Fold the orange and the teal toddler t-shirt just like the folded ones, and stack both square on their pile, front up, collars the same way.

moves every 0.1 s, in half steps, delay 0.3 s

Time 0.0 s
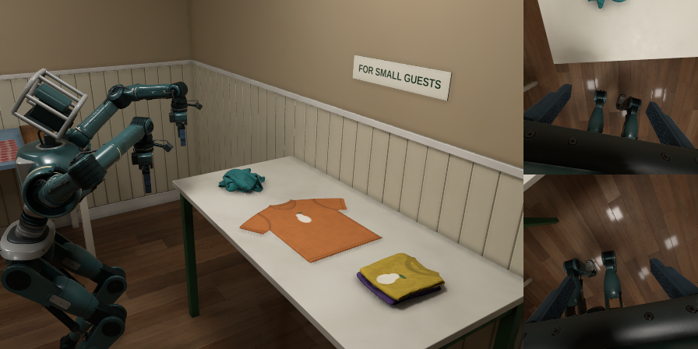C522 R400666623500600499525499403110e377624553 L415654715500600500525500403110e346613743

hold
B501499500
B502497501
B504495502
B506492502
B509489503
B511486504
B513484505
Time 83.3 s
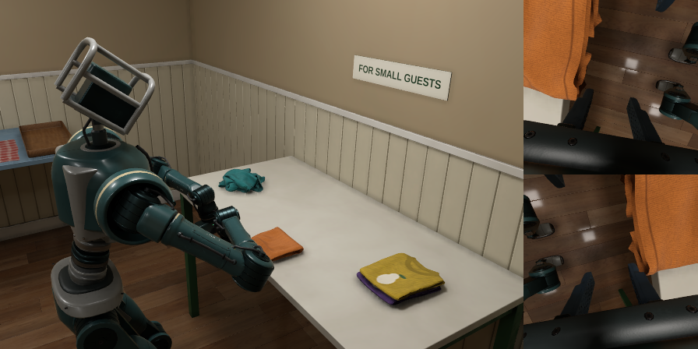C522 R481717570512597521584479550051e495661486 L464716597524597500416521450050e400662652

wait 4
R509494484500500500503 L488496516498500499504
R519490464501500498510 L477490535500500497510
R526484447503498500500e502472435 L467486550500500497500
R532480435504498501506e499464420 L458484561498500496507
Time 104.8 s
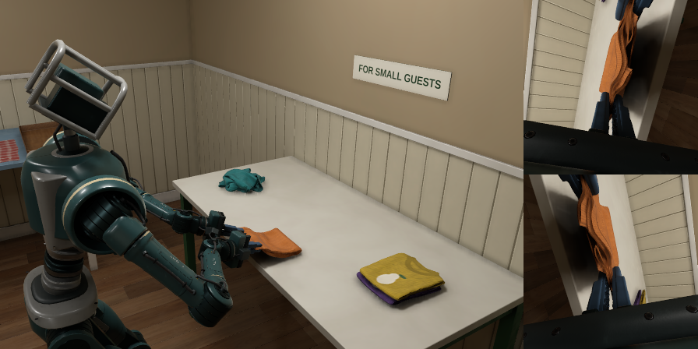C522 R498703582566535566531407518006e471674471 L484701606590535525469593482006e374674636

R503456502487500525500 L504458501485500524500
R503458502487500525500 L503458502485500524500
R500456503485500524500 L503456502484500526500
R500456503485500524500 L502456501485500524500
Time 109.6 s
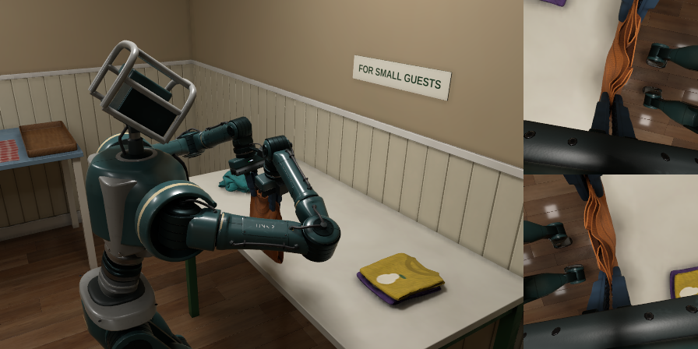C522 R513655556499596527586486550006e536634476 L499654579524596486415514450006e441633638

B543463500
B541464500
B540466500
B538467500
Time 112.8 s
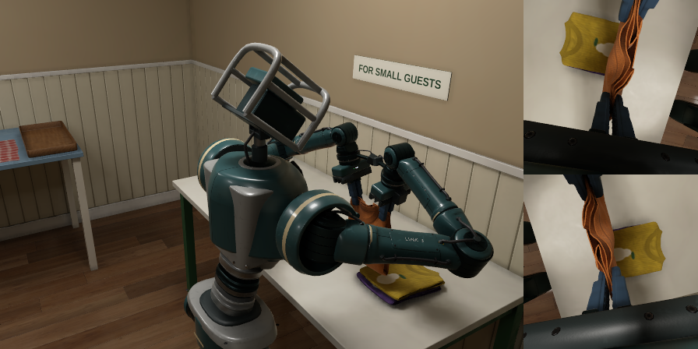C522 R588656542499596527585487550006e610634461 L574655565524596486415514450006e516633624

R515508466500500503500 L516510467499502502500
R510506475 L512506477
R505504486499502502500 L507502487499500502500
hold
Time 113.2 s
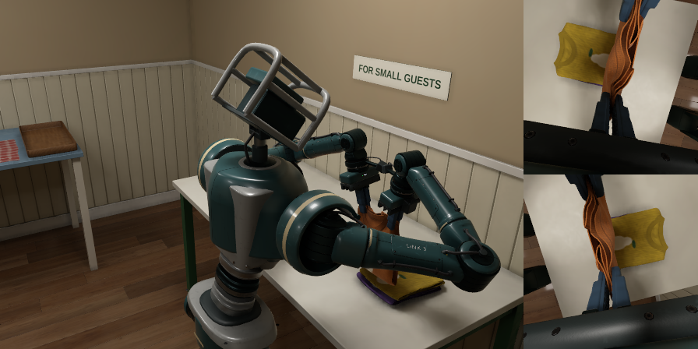C522 R592658533498596526586488550006e609636450 L578657557522596484414512451006e524634619

hold
hold
hold
hold
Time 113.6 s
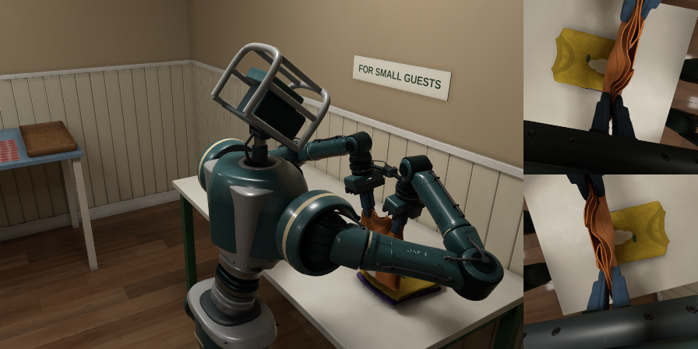C522 R594659528497596527587489549006e608636446 L580658552521596484413511451006e526634616

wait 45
R502512501499500502500 L499514502500500503500
R502524504498500503500 L500526503
R507532507498500503500 L505532506498500503500
R513532509498500503500 L513532509496500505500
R522526514498500506500 L524528515496500505500
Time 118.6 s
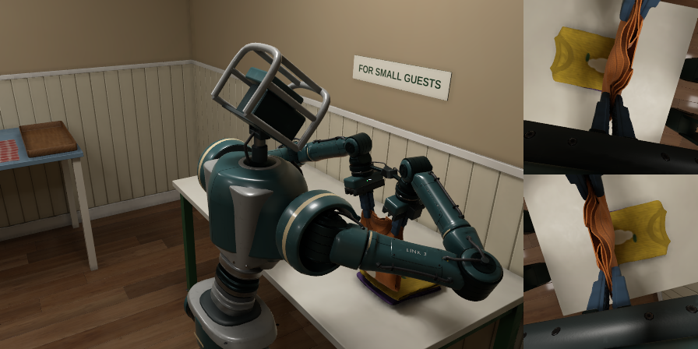C522 R594661528497597526587490549006e608637446 L580660553520597484413510451006e526634616

R533522519498500506500 L533522519496500505500
R541518522496500505500 L540518524
R542516523496500505500 L542518523499500504500
R540518524 L539520521498500506500
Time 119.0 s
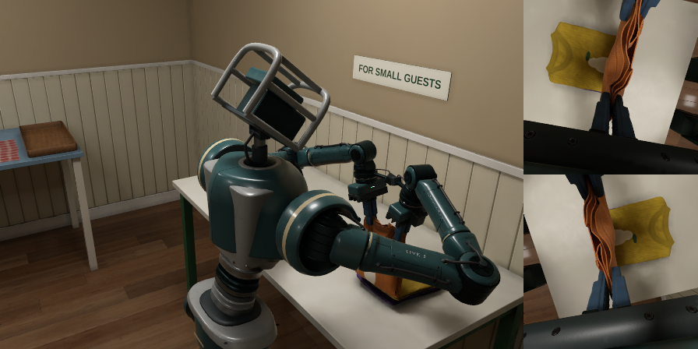C522 R598667531493597524587494549006e608640447 L584666555517597482413506451006e525638616

R536520521499500504500 L538520520496500505500
R536522519499500504500 L535522520498500503500
R536522519498500503500 L535524520498500503500
R535524520498500503500 L533524519498500503500
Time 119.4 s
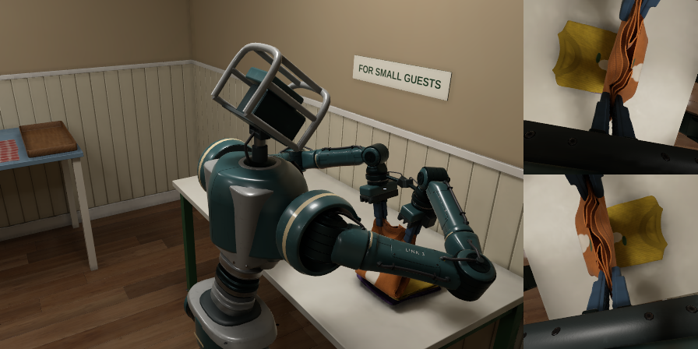C522 R606671536491597523587497549006e608641452 L592670560514597481413503451006e528639614

R535524520498500503500 L533526519498500503500
R533526519496500505500 L533526519499500504500
R532528518 L533528516499500504500
R532530518499500504500 L531530515498500503500
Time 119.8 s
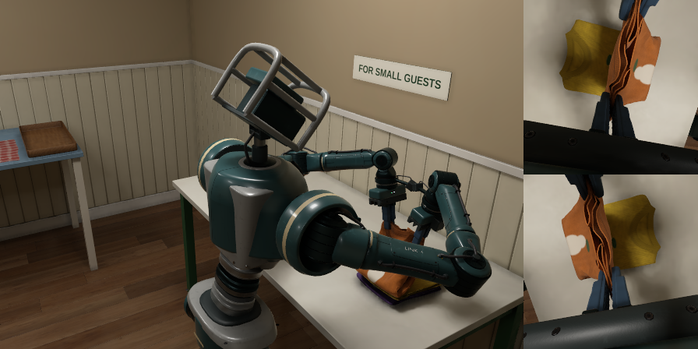C522 R615677540487597521587501549006e608643457 L601676565511597478413499451006e530640611

R530530517498500506500 L528530515498500503500
R527532517 L527532517496500505500
R527534517498500503500 L527534517496500505500
R527536514496500505500 L527536514499500504500
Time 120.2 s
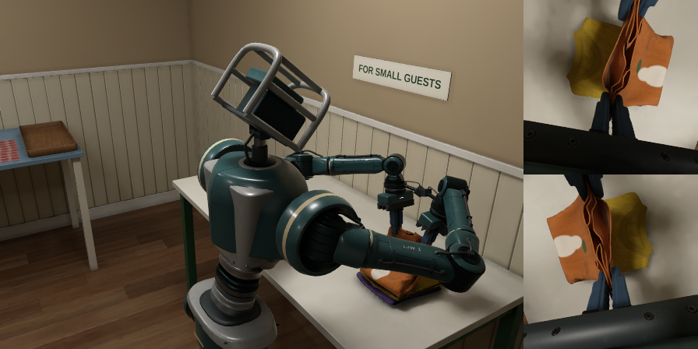C522 R622683544484597519587505550006e608644463 L608682568508597477413496451006e533641607

R525536513 L525536513499500504500
R523538512498500503500 L523536512498500503500
R522538514496502505500 L522538514498500503500
R521540512496502505500 L521540512498500503500
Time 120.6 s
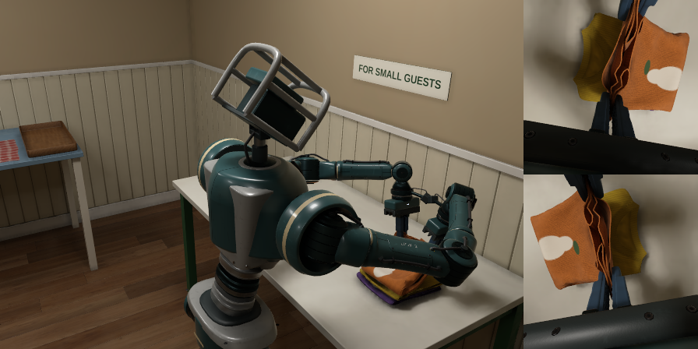C522 R628691548481597517586508550006e607645470 L614690572505597475413492451006e537642601

R519538511499500504500 L517538510498498506500
R514532508499500504500 L514532508
R510524507498500503500 L511524505499500502500
R505514504 L504514505499500502500
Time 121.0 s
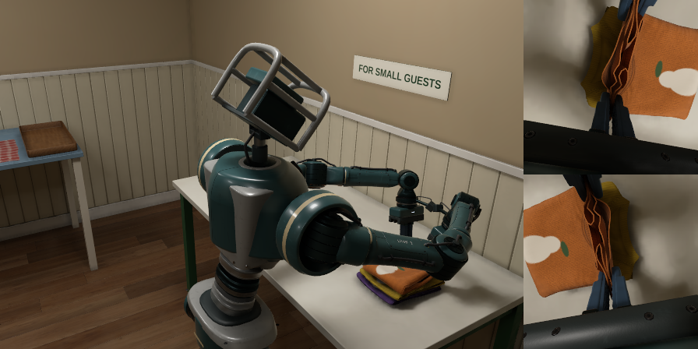C522 R633699550478596515586512549006e605647477 L619699575502596473413488451006e542643593

hold
hold
hold
hold
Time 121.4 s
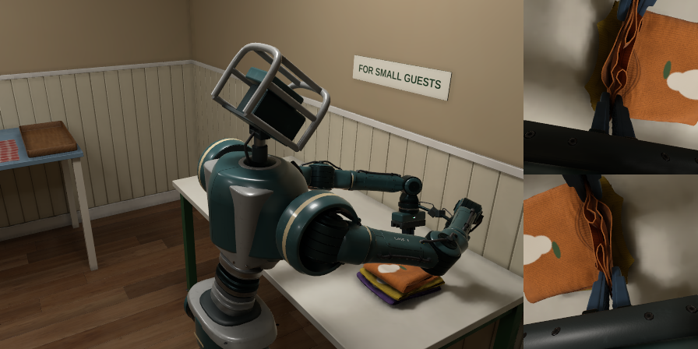C522 R634704552476596514586514549006e604647483 L621703576500596472414486451006e546641583

hold
hold
R498500499 L497502500
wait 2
L500500500
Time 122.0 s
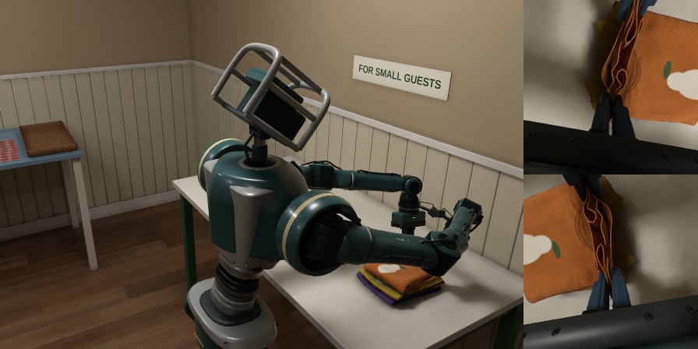C522 R634704551476596514586514549006e604648483 L621703576500596472414486451006e546641583

hold
hold
hold
R503498502502500497509 L503500502502500497510
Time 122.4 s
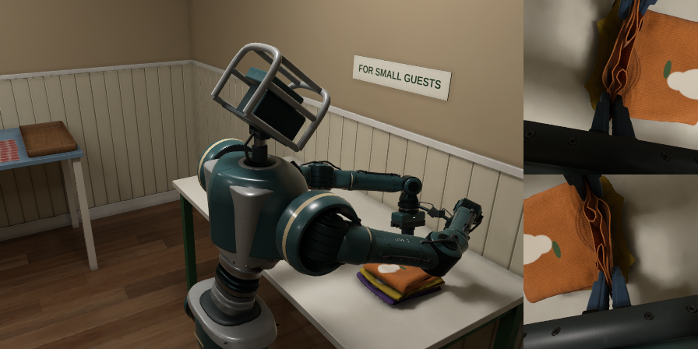C522 R634704551476596514586514549006e604648482 L621703576500596472414486451006e546642584

R506498505505500494522 L506498505505500494523
R511498505504500491500 L510500507504500491500
R513496507505500489522 L513498507505500489523
R513496507507500487500e506496485 L513498507507500487500
R511498508508500489500e506496485 L513498507507500487500
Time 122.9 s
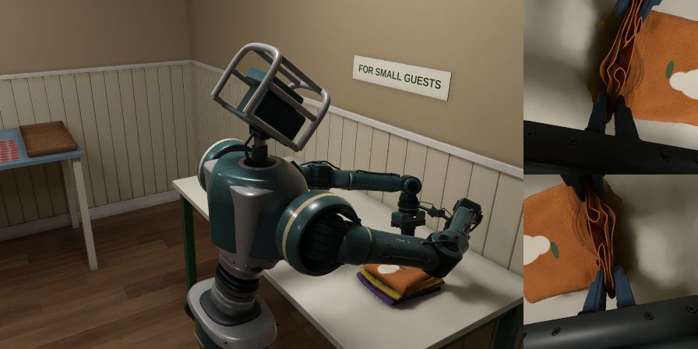C522 R635703552479596516586511549018e604648481 L621703576503597474414489451016e545642586

R506498505505500494500
R502500501
hold
hold
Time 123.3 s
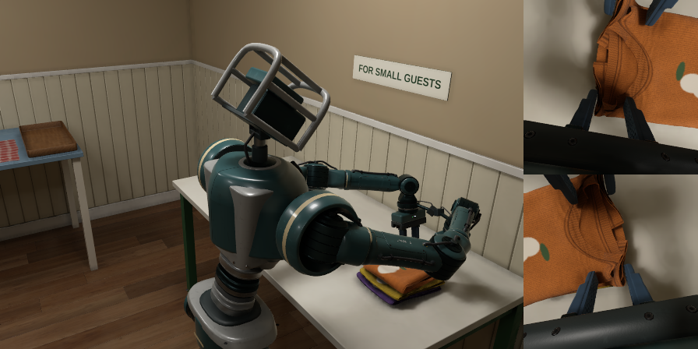C522 R638703553487597521587501550040e605647478 L624702578511597479413499450039e543644591

hold
R514500508504500495504 L516498509505500494504
R527496517507500487506 L528496515507502487507
R526486516508500486500 L527486514508502486500
R517474510507500487500 L517474510507500487500
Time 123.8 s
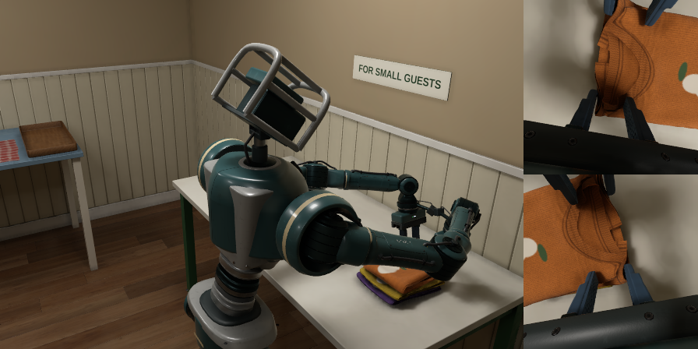C522 R638703554488597521587500550040e605647478 L624702578512597479413500450039e543644591

R509452504504502491500 L508452506506498492500e493478527
R502436501502500494500 L502436501504498495500
R500434497500500497500 L497434500503500500500
R496444495497500498503 L496444499503500502503
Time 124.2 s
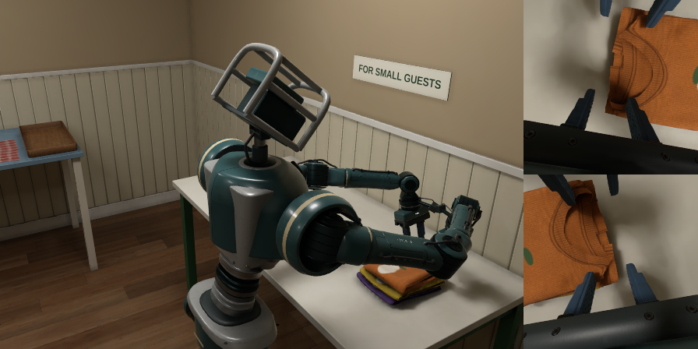C522 R642701556495597525586491550046e605646478 L629700580520597483413509451047e543643592

R493450490493500500500 L490452500505500506500
R487456483490500500500 L482456502506498509500
R480458476487500501500 L472458502505498511500
R476460468487500501500 L463460500505498511500
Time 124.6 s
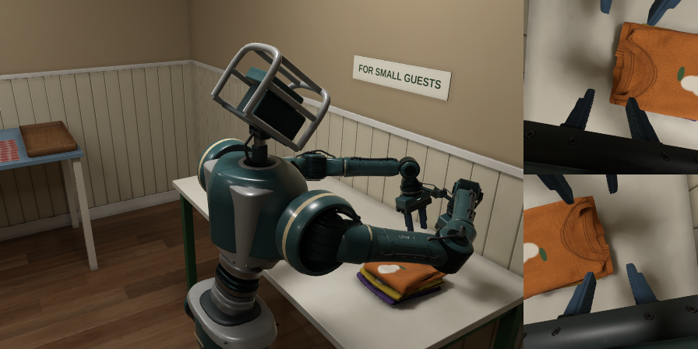C522 R643686556500597526586487549048e607641476 L629686581522597487414513451049e542636596

R471462462487500501500 L456462500506498512500
R466464458487500501504 L450464501507498510503
R462466453487500501500e507482466 L443468501506500509500e479482536
R456470448487500501504e506482460 L436472500505500511500
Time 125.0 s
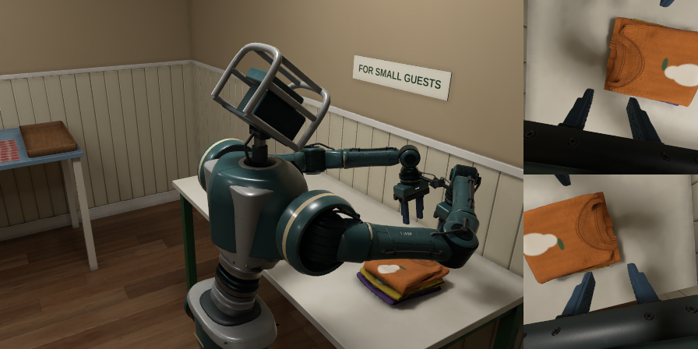C522 R640678552500598519586491550049e609636474 L624677581516598491414509451049e541632599

R451474442487498501500 L430474501506498512500
R452478440487498501500e503484455 L428478500506498512500
R457482447490500500500e502476457 L436484500505498511500
R466490461492500501500e501472464 L451492499503500507503
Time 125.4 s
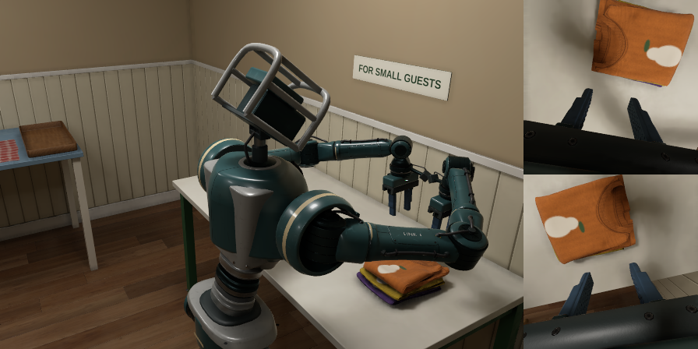C522 R632670542500600509586495550054e610633466 L612670581509600496413505450052e536629607

R481496479 L473498500e487494515
L493498500500500503500
R500500500
L501502498499500502500
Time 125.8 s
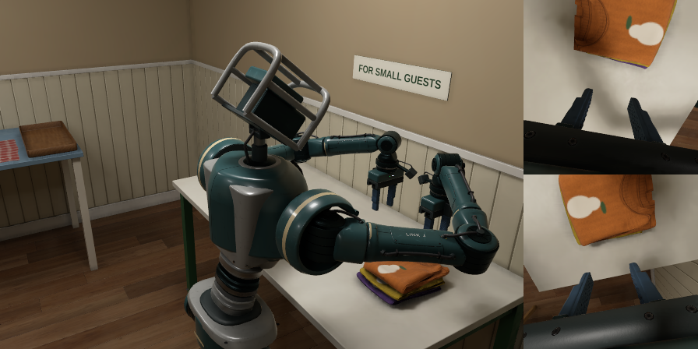C522 R622665530501600502586498551054e610628457 L598666581501600500414501449052e530628613

hold
hold
hold
R499512512502500501506 L507512487498500499505
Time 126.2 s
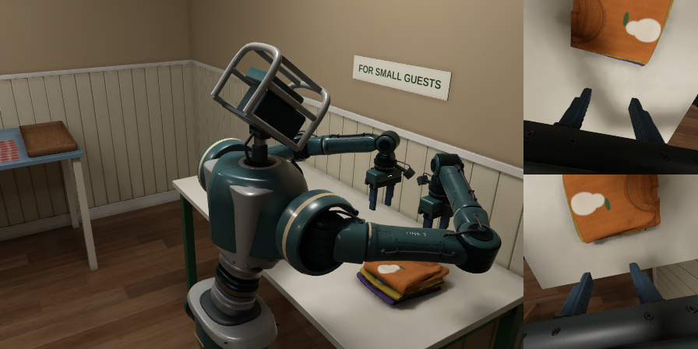C522 R620665529500600500586500551054e610627456 L596665581500600500414500449055e530627614

R498524523503500502516 L515526476495500496514
R495538531506500505500 L523538465494500495500
R494548535509500504515 L526546457494500495513
R494552535509500504500 L523550458491500496500
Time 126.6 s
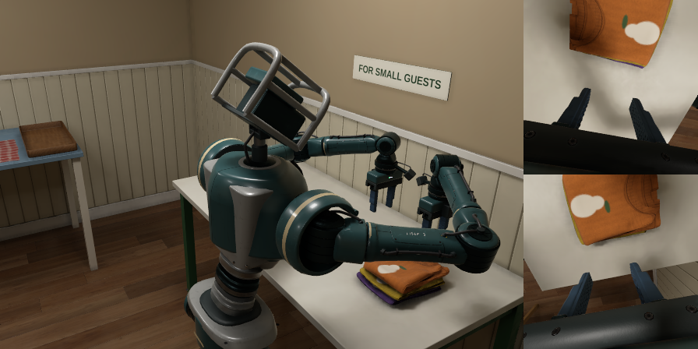C522 R620667531499600501586500551060e610628457 L596667579500600499414500449063e530627613

R497554532509500504510 L520552462491500496511
R496556526509500504500 L517554470492500494500
R496556522508500506510 L514554473492500494510
R498556516508502506500 L510556483492500494500
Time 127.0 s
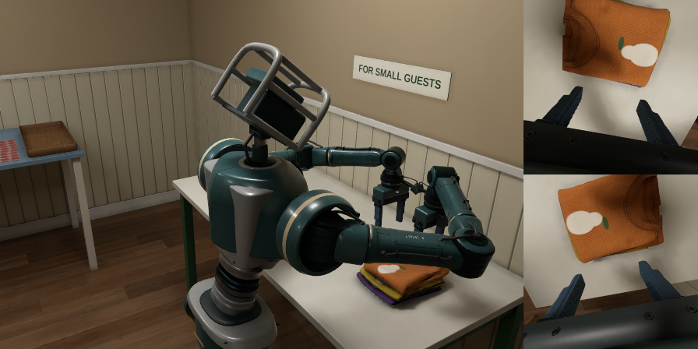C522 R619677538496600507586500551084e610633460 L602677571504600493414500449084e534633609

R497558510509500504500 L507558487492500494500
R499560504506500502500 L504560495
R500560500 L501560498498500499500
R500552500 L500552500e494518498
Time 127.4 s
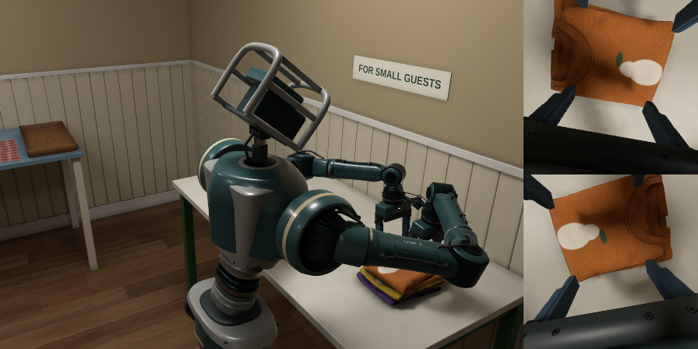C522 R618690542492599513586500551099e609640461 L605690566508599487414500449099e534641606

R500540500 L498540499
R499528502 L499526502
R500522500 L500520500
R500516500 L500518500
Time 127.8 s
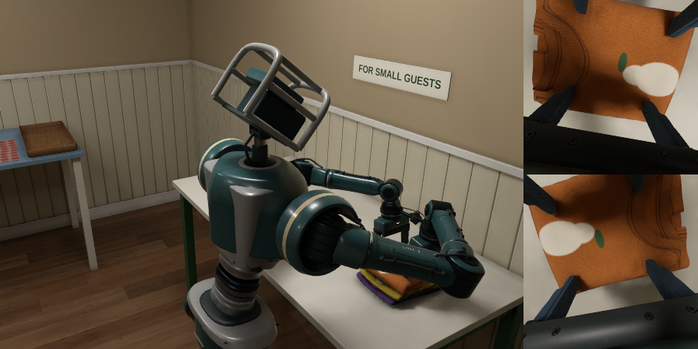C522 R618701543491598515586500551099e607646461 L605701565509599485414500449099e532647605

R500512500 L500516500
R500510500 L500512500
R500510500 L500510500
L500510500
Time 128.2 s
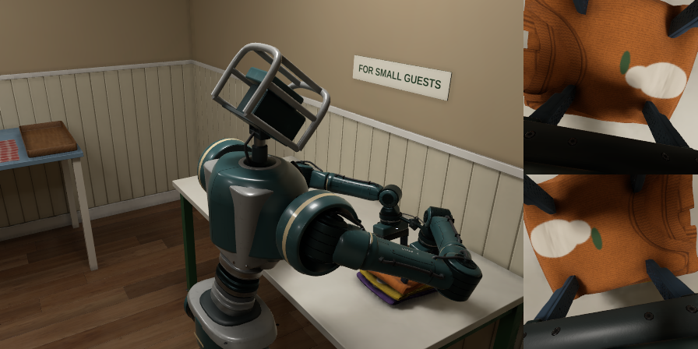C522 R618707543491598515586500551099e606649461 L605706565509599485414500449099e532649605

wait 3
L499508502
R500502500 L499504502
R497502498 L497504498
R494502495 L492506497
R492504494 L491506496
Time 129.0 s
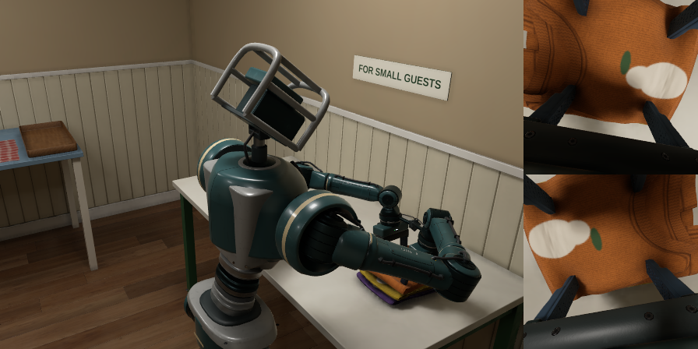C522 R618708543491598515586500551098e606649461 L605706565509599485414500449099e532649605

R492504494 L489506495
hold
R497502498
hold
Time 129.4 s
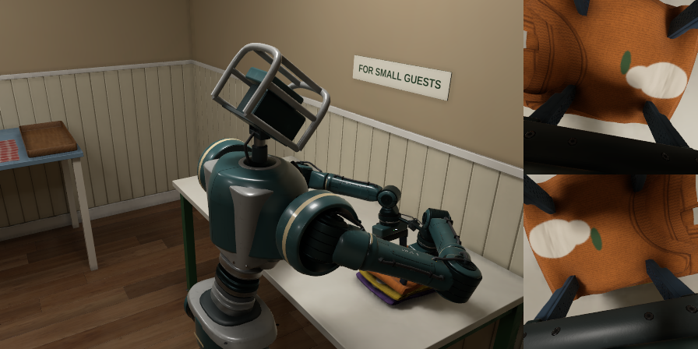C522 R617707542491598515586500551098e606649460 L604706565509599485414500449099e532650605

hold
hold
R498488499 L498490499
R498468499500500500503 L498472499499500502503
R501448498 L500452500500500500500
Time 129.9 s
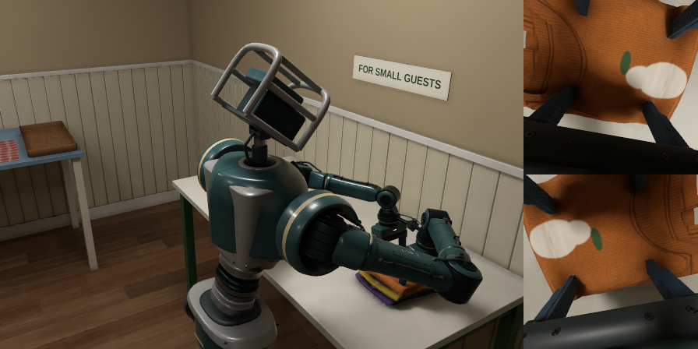C522 R617707542491598515586500551098e606649460 L603706564509599485414500449099e531650606

R501436498498500499505e510466503 L499438502502500501500
R501432496492500497500e511460508 L496434505505500504500
R504434491489500495503e510460510 L494436508509500504505
R505434486489500495500 L492436511511500505500
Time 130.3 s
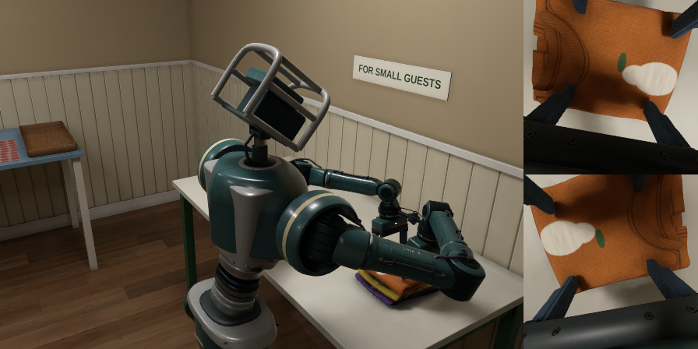C522 R617699541492598515586500551104e607647459 L603699564509599485414500449102e532647606

R504434484489500495500 L488436513510500507500
R505436479489500495500 L484436518510500507500
R508438476490500493503 L483438520511500505503e503458507
R508448479492500494500 L484448518508500506500e500462507
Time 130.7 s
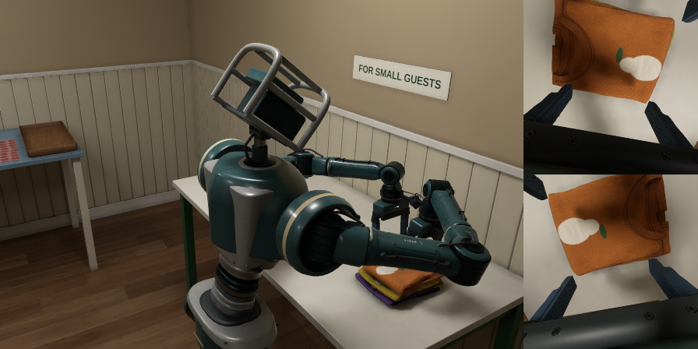C522 R617684539495600508586500551107e609638461 L601684566505600492414500449107e534640607

R504460484494500498500 L488462513506500505500
R503480492496500499500 L493482507
L499494502502500501500
R500502500
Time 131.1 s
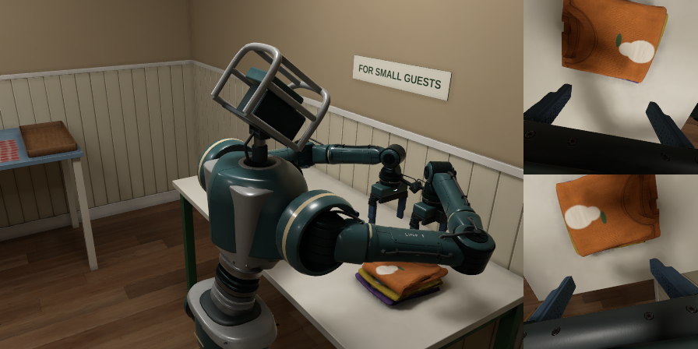C522 R619672535500600501586500551110e610631460 L598672570501600499414500449110e534631609

hold
hold
hold
hold
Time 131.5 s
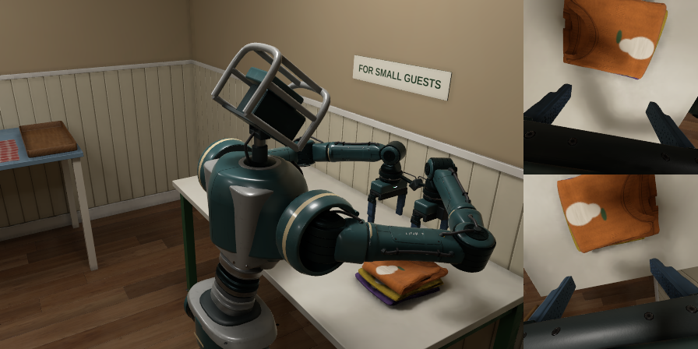C522 R619670534500600500586500551110e610630461 L597670571500600500414500449110e534629609

B500502500
B499504500
B499507500
B499509500
B500511500
B499512500
